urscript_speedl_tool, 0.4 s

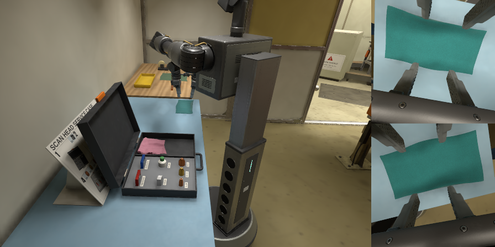R 66 596 1560, -18 98 2, 6 -1 100, 52. L -27 597 1568, 17 98 -1, -7 0 -100, 52. Base. Camera 697, 2 47 88, 100 -3 0

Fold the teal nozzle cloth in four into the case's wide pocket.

speedl(in_tool([-0.018, 0.015, 0.157, 0.02, -0.01, 0.01]), a=5) # right
rq_move(134) # right
speedl(in_tool([-0.013, -0.015, 0.157, 0.00, 0.00, 0.00]), a=5) # left
rq_move(134) # left
set_base([0.000, 0.000, 0.000])
